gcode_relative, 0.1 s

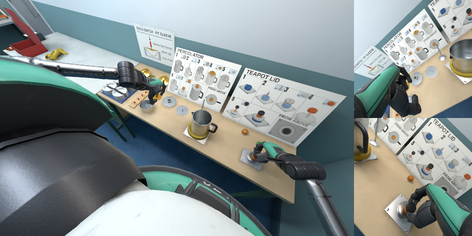R 416 -201 864, 0 2 -100, 97 23 0, 23, tips 14 27 124, 24 65 125, 7 65 125, -10 41 58, -21 40 53. L 373 327 1013, 1 0 -100, -100 0 -1, 20, tips 16 -22 107, 17 -71 107, 6 -44 74, -10 -40 66, -22 -39 60. Base. Head 31 54. Camera 69 37 1433, 49 30 -82, 51 -86 -1

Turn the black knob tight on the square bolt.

T1 G91 G1 X0.1 Y0.2 Z-0.3 A0.1 B0.3 C-12.1 S8.8
T1 M100 (ring) 0.1 0.6 -1.4
T1 M100 (little) -0.5 1.0 -0.7
T2 G91 G1 X0.0 Y0.0 Z0.0 A0.0 B0.0 C0.0 S20.7
